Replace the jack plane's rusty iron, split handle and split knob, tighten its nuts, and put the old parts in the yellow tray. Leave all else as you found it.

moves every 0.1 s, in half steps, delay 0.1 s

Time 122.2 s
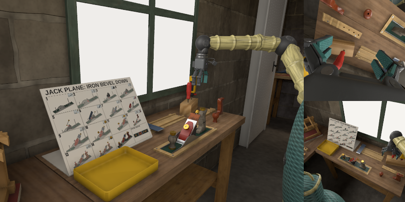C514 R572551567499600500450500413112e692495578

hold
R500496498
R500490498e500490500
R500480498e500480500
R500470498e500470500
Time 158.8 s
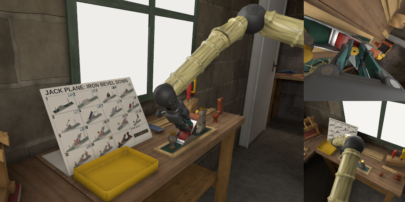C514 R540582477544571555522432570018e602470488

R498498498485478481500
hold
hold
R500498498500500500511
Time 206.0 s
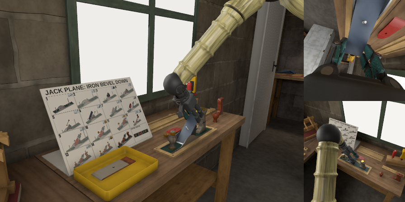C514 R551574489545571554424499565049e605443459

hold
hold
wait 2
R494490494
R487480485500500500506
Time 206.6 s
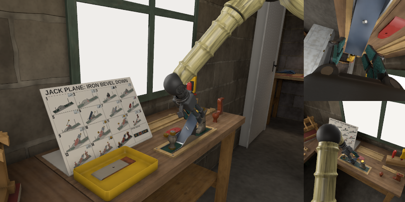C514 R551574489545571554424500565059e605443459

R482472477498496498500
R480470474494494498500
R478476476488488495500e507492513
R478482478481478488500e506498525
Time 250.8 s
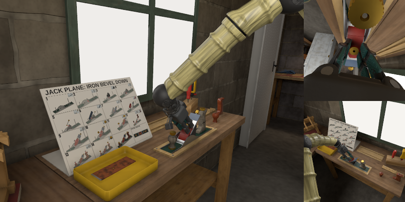C514 R540582477545571555431488571030e596459415

R502500498496496498500
R502500498480470478500
R500500500462440453500
R500500502450424442500
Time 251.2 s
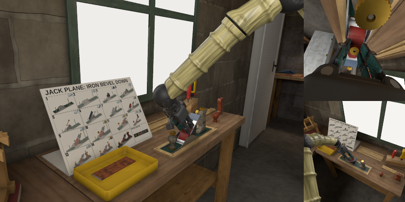C514 R540582477544571555420504560030e596457420

R500500500449422440500e502482580
R500498500449422440500
R500498500449420440500
R500500500449420440500
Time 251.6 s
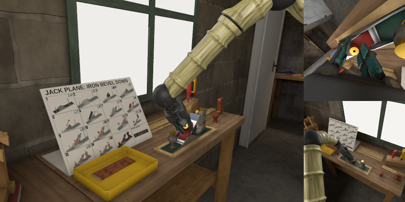C514 R540582477544571555417555497030e597454437

R500500498449422438500e504502575
R500500500449422438500
R500500502449422440500
R502500500449422440500e505510567
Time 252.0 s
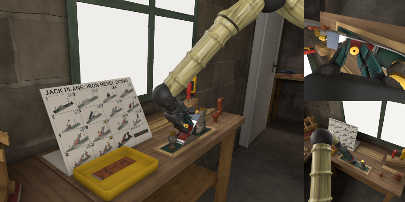C514 R540582477545571555469570435030e598455452

R502500498449420440500
R500502500449420440500
R500502500451422440500e506518557
R500500498451422440500
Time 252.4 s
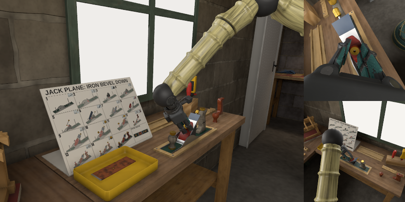C514 R540582477544571555543537418030e599458465

R500498500450424442500
R502500500450426442500e506520547
R502500500452426442500
R500500500452424442500e505522541
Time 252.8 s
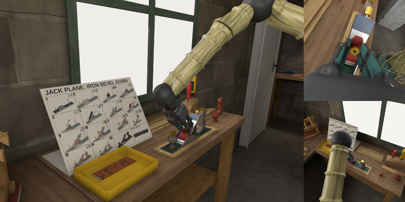C514 R540582477545571554584489446030e600461473

R500500500452424442500
R500500498450424442500
R500500498450426442500e505524537
R500500500452426442500
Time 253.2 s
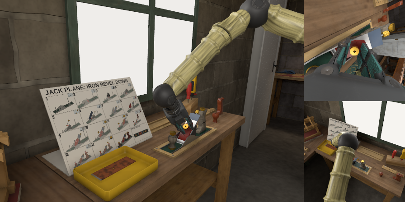C514 R540582477544571555581442510030e601465481

R502502502452424442500
R500500500450424442500e506522529
R500498498450424442500
R500500500460438451482
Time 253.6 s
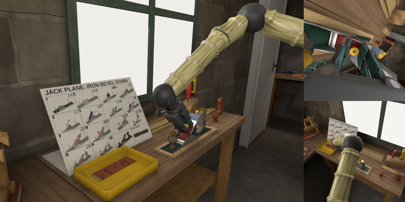C514 R540582477545571555520433571030e602471489

R502500500478466474500
hold
hold
R500498498509512509500e495488482
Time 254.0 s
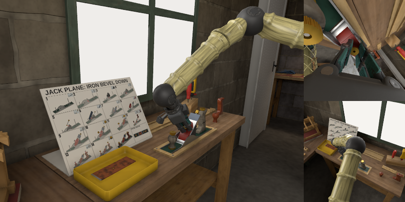C514 R540582477544571554491443582019e602472490

R500498500528542530500e491470459
R500498500542566549490
R500498498550574558500
R500498498550574558500
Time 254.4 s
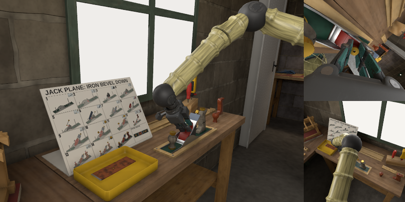C514 R540582477545571554526432568019e601467484

R500498500550576558500e495482467
R500498498550576558500
R500498500550576558500
R500500500550576556500
